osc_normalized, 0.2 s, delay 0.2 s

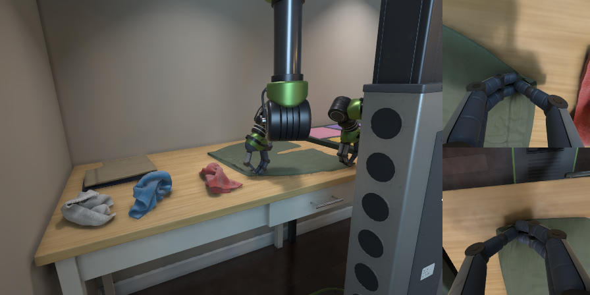R 248 -229 836, 0 0 -100, -2 100 0, 0, tips 0 -6 140, 12 7 143, -12 7 143. L 344 150 836, 0 0 -100, -3 100 0, 0, tips 0 6 141, 12 -7 143, -12 -7 143. Base. Camera -447 611 1184, 90 -36 -26, -38 -92 -5

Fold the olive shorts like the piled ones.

[0.000, 0.007, 0.000, 0.000, 0.000, 0.000, 1.00, 0.000, -0.004, 0.006, 0.000, 0.001, 0.006, 0.000, 0.000, 0.000, 0.000, -0.006, 0.000, 0.000, 0.000, 0.000, 1.00, 0.000, 0.000, 0.000, 0.000, 0.000, 0.000, 0.000, 0.000, 0.000, 0.000, 0.000, 0.000]
